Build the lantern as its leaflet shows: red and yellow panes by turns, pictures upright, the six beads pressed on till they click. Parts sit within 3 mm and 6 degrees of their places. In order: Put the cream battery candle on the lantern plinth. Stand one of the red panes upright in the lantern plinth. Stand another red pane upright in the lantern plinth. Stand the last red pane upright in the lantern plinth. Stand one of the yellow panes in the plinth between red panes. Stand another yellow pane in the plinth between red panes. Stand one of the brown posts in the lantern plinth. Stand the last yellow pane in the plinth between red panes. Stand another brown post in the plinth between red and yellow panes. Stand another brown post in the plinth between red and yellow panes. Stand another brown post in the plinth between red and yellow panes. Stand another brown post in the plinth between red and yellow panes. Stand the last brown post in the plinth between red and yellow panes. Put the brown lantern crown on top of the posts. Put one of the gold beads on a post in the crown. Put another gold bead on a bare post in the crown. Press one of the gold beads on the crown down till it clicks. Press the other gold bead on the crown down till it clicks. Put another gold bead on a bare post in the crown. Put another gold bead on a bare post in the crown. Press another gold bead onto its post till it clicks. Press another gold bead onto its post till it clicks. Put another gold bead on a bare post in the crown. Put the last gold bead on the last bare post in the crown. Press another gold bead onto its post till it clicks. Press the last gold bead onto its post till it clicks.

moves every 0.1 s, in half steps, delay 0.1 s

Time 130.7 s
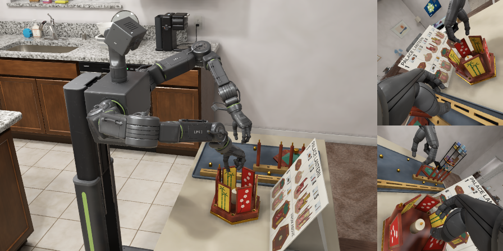C526 R540701568500600500589500545027t512520604i520559605m505558605r492534556l482533550e466633510 L553699621500600499440501580030t513482605i520439606m505440606r492466556l482467550e515631707

hold
hold
hold
L497500499
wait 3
L513500506
L531502510
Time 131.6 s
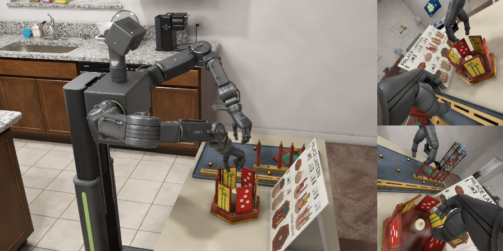C526 R540701568500600500589500545027t512520604i520559605m505558605r492534556l482533550e466633510 L553699621500600499440501580030t513482605i520439606m505440606r492466556l482467550e515631707

L560504518
L584506524
L603510530
L611510533
